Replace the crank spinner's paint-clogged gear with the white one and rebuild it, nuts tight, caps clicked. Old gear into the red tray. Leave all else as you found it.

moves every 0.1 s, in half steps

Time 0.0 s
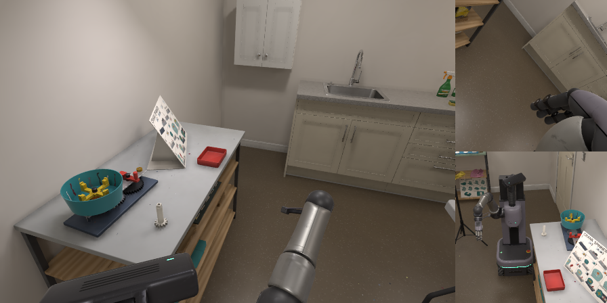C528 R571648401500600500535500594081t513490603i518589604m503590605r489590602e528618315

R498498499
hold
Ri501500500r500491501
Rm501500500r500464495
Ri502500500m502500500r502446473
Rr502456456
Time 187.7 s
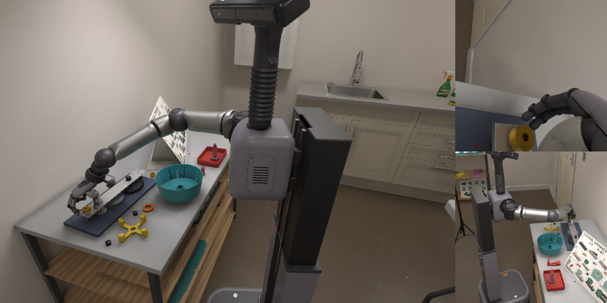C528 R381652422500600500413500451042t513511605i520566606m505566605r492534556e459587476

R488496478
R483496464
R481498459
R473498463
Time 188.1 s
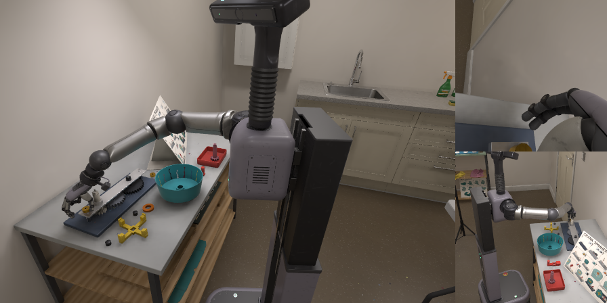C528 R378652417500600500413500451047t512507605i520566606m505566605r492534556e457587472

R462498474t501504500
R457498496t500507500
R459498517t498509500
R474498538t496509500
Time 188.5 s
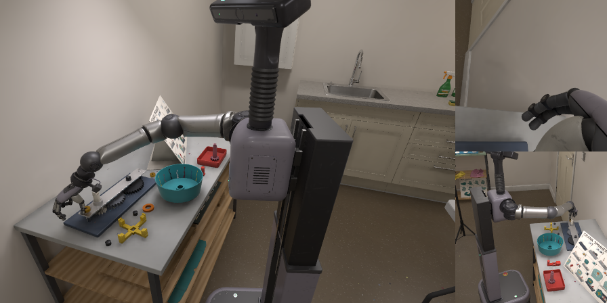C528 R372652415500600500413500451040t518513605i520566606m505566605r492534556e454589464

R494500548t493505500
R518500545t492501500
R539502530t493496500e521494556
R546502505t495492500
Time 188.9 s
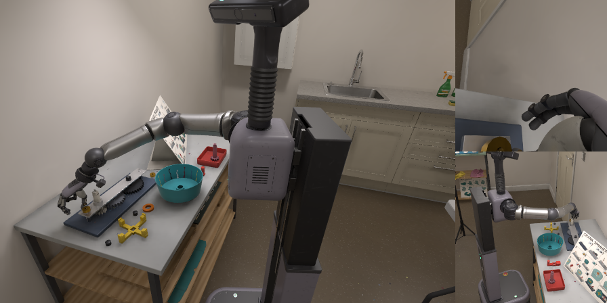C528 R374652422500600500413499451032t509521604i520566606m505566605r492534556e456588469

R545500482t499489500
R528500462t502489500
R510498453t506491501
R486498456t509496501
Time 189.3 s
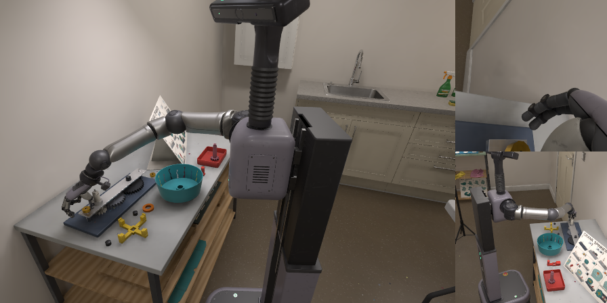C528 R378652418500600500413500451050t506504604i520566606m505566605r492534556e456587472

R468498468t510502501
R459498492t508508501
R458500515t503511500
R475500536t499512500
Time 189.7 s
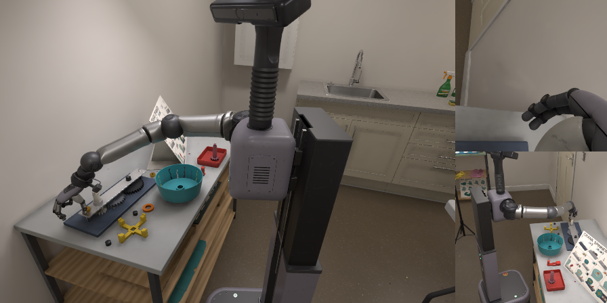C528 R372652415500600499413500451046t522508604i520566606m505566605r492534556e454589464

R492500548t495511500
R518500547t493506500
R535502535t491499500e519494556
R547504512t489492501e519494549
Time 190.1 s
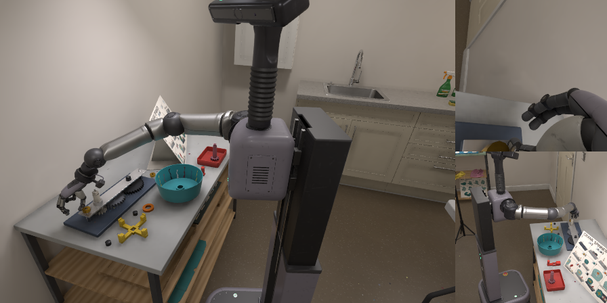C528 R373651421499600499413499452025t515529601i520566606m505566605r492534556e456588469

R547504489t491485502
R534504468t495478503
R517504455t501474504
R496504455t507473503
